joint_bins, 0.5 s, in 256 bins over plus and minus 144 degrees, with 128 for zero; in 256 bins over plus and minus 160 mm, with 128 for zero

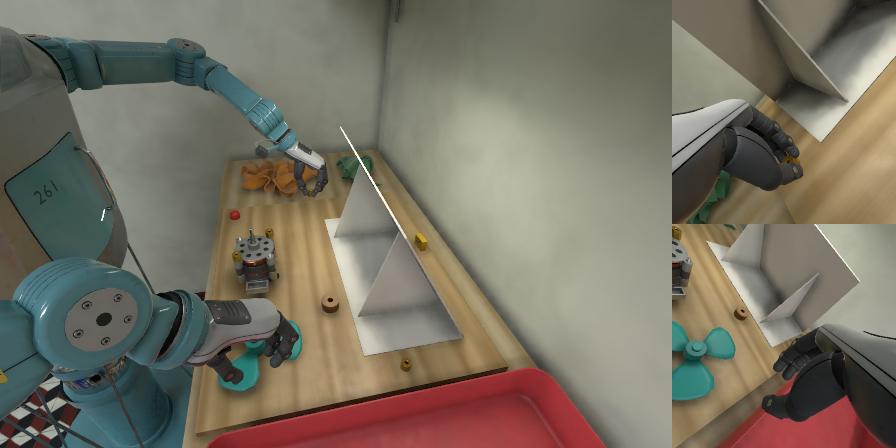R joints 77 84 -80 128 64 -49 29, 429 -308 166, 0 0 -100, 92 39 0, 32, tips 15 23 124, 24 70 125, 6 70 126. L joints 90 47 -105 96 50 -46 58, 571 220 91, 0 0 -100, -98 19 0, 8, tips 16 -33 125, 23 -53 125, 6 -57 126. Torso joints 317. Base. Camera 482 -544 547, 16 79 -60, 98 -20 1

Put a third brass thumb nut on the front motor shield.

128 128 128 128 128 128 128 84 128 128 128 128 128 128 128 128 128 127 116 132 138 121 103 155 0 128 127 128 128 129 127 128 128 128 128 128 128 128
